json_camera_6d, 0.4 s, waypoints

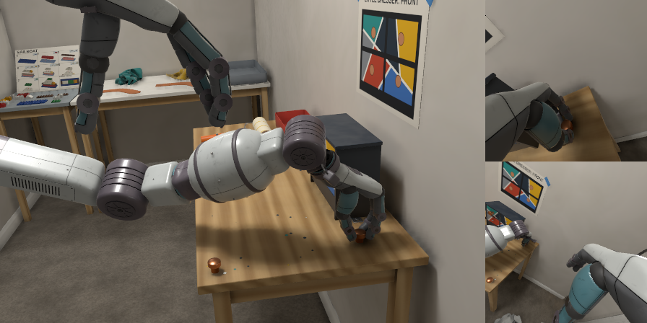R -101 -54 473, 7 92 38, 99 -10 7, 119, tips 21 -14 152, 30 130 154, 6 130 155. L 253 151 930, 8 92 38, -94 20 -29, 16, tips 22 -40 152, 34 -76 154, 9 -77 154. Base. Camera 536, -7 -92 -38
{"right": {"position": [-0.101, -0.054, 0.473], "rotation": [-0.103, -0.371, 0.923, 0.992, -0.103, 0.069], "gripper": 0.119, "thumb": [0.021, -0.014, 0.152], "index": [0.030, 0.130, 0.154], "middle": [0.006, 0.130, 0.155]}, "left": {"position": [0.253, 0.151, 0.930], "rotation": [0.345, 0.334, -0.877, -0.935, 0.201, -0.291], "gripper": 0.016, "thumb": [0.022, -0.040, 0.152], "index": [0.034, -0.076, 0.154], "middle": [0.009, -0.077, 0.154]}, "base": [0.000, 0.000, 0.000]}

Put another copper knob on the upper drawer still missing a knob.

{"right": {"position": [-0.101, -0.054, 0.473], "rotation": [-0.104, -0.371, 0.923, 0.992, -0.103, 0.070], "gripper": 0.119, "thumb": [0.021, -0.014, 0.152], "index": [0.030, 0.130, 0.154], "middle": [0.006, 0.130, 0.155]}, "left": {"position": [0.248, 0.134, 0.925], "rotation": [0.308, 0.328, -0.893, -0.943, 0.228, -0.241], "gripper": 0.001, "thumb": [0.025, -0.068, 0.142], "index": [0.031, -0.060, 0.149], "middle": [0.008, -0.063, 0.148]}, "base": [0.000, 0.000, 0.000]}
